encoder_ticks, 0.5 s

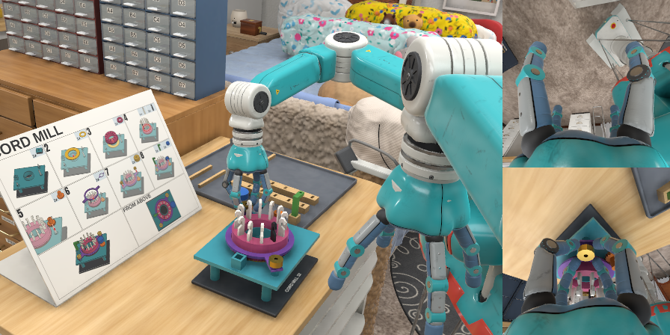R joints 66 85 -65 113 -79 75 74, 416 -351 834, -3 17 -98, -83 54 12, 31, tips 0 -21 122, 22 0 123, 0 23 123, -22 0 122. L joints 107 62 -58 126 -57 98 2, 304 160 1044, 0 0 -100, 0 -100 0, 126, tips 0 73 123, 73 0 123, 0 -73 123, -73 0 123. Torso joints 338. Base. Camera 520 581 1380, -10 -89 -44, -99 9 5
2793,3015,1308,3328,1148,2901,2891,31,0,-21,122,22,0,123,0,23,123,-22,0,122,3264,2753,1383,3477,1401,3168,2075,126,0,73,123,73,0,123,0,-73,123,-73,0,123,338,0,0,2048

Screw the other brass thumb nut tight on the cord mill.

2761,3004,1353,3326,1134,2927,2168,33,0,-23,123,23,0,123,0,23,123,-23,0,123,3264,2753,1383,3477,1401,3168,2075,126,0,73,123,73,0,123,0,-73,123,-73,0,123,338,0,0,2048
